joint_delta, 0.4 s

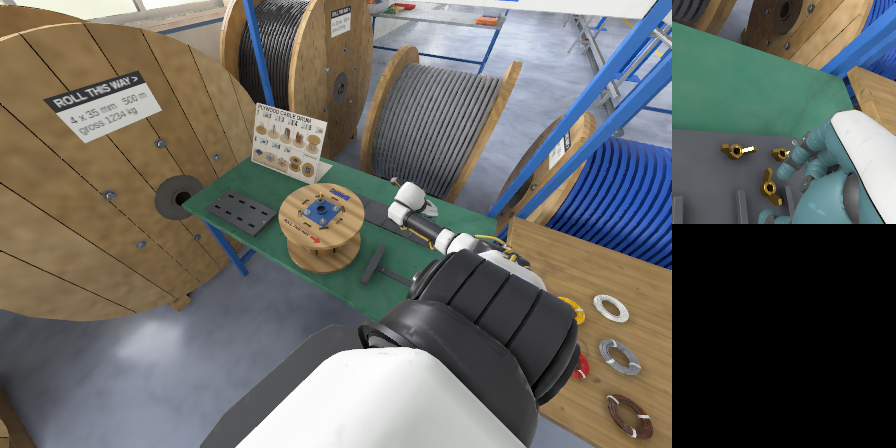R joints -10 51 78 14 -80 105, 264 -672 861, -1 -2 -100, -27 -96 2, 16, tips 15 25 124, 15 69 125, 7 43 74, -10 40 66, -21 39 59. Torso joints 450. Base. Head -41 51. Camera 47 -56 1546, 47 -41 -78, -66 -76 0

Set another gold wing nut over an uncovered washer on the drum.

R549478386500515527499t500500500i500500500m500500500r500500500l500500500 B500500500
